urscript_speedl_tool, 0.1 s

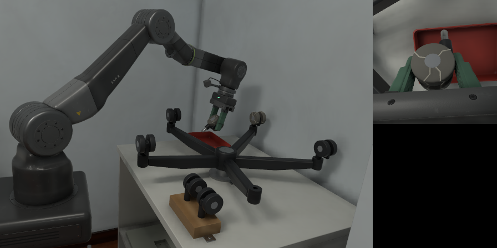R 134 342 1149, -25 96 -11, -39 1 92, 51. Base. Camera 451, 2 29 96, 100 -7 0

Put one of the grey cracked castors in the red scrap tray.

speedl(in_tool([-0.038, 0.032, 0.094, -0.02, 0.18, 0.03]), a=5)
rq_move(161)
set_base([0.000, 0.000, 0.00])
